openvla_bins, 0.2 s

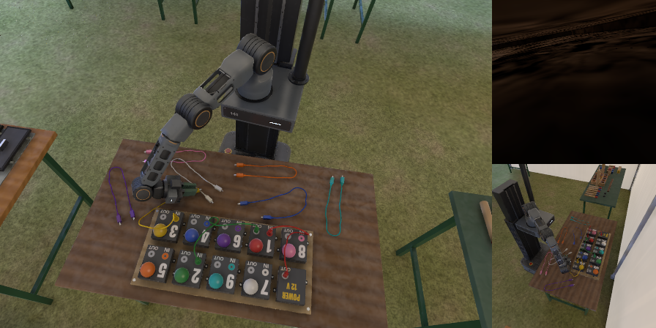R -209 100 1149, 88 5 46, -22 -83 51, 13. Base. Camera 1058, 3 -53 -84

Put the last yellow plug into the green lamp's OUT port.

128 116 105 120 127 129 0 128 128 128
